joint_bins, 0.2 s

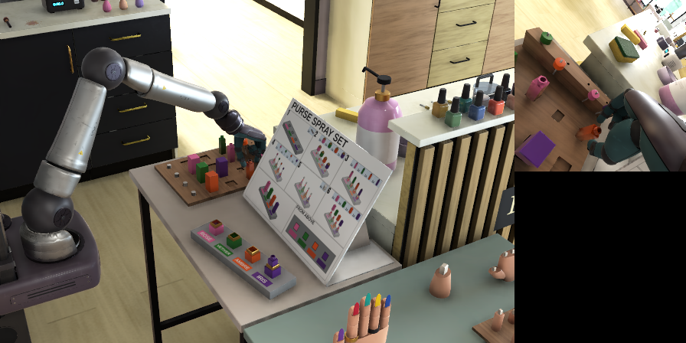R joints -26 37 -14 84 -2 24 7, 662 155 70, 1 -10 -99, 99 17 -1, 17, tips 15 24 125, 15 69 125, 7 44 74, -10 40 66, -21 39 60. Torso joints 558. Base. Camera -84 -1344 1033, 39 76 -51, 89 -45 1

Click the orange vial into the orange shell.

128 128 128 128 128 128 128 44 128 128 128 128 128 128 128 128 128 128 128 128 128 128 128 128 128 128 128
